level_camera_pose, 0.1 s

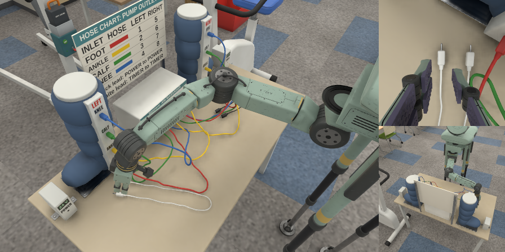R -216 827 447, -26 97 3, 14 0 99, 27. Base. Camera 913, 1 76 65, 100 -2 0
R446707362474597503514500599027 B500500500

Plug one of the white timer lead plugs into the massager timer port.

R444708362475597505515499599027
